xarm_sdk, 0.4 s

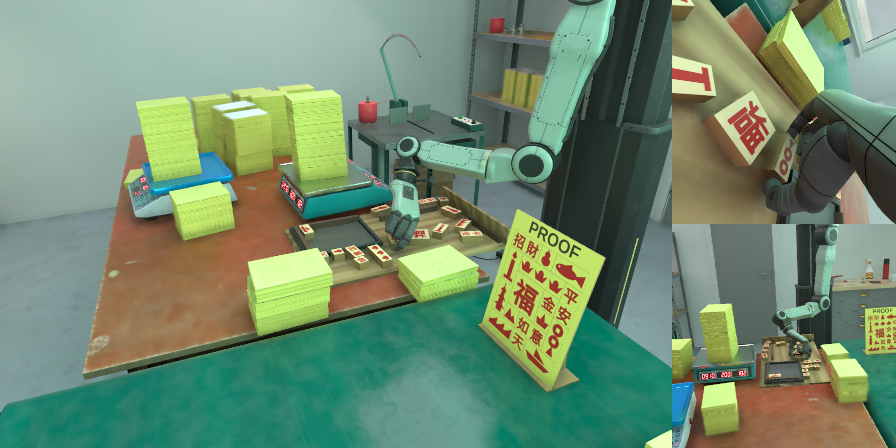R 351 -290 805, 36 -18 -91, 44 90 -1, 41, tips 20 15 142, 19 97 143, 8 52 90, -13 48 79. Base. Camera 1111 614 1439, -48 -76 -44, -83 55 -4
arm.set_servo_cartesian([350.9, -289.7, 804.7, -179.6, 23.8, 154.1])
arm.set_gripper_position(302)
arm.move_thumb(20.0, 14.5, 142.2)
arm.move_index(19.5, 97.1, 143.4)
arm.move_middle(8.3, 52.0, 89.5)
arm.move_ring(-13.3, 48.1, 79.3)
base.move(0.0, 0.0, 0.0)

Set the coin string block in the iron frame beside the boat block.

arm.set_servo_cartesian([350.8, -289.6, 804.8, -179.6, 23.8, 154.1])
arm.set_gripper_position(149)
arm.move_thumb(19.8, 21.5, 138.5)
arm.move_index(20.3, 90.3, 139.1)
arm.move_middle(8.3, 52.0, 88.5)
arm.move_ring(-13.4, 48.1, 79.4)
base.move(-0.1, 0.0, 0.0)
